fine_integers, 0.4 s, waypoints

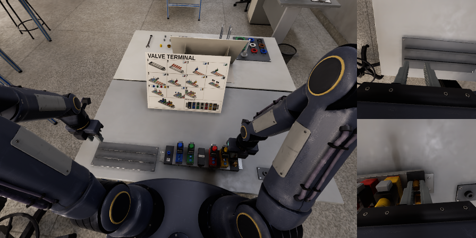R 321 -223 46, -1 0 -100, -1 -100 0, 13. L 302 383 134, -1 0 -100, -1 -100 0, 32. Base. Head 6 57. Camera 42 7 737, 55 5 -84, 10 -100 0
32136,-22265,4618,31388,-211,-117,1305,30199,38331,13364,-31392,99,85,3190,0,0,0,977,9900

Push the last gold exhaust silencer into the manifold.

32190,-22210,3790,31378,2,-92,14,30224,38264,13374,-31380,81,139,3190,2,99,-4,970,9896
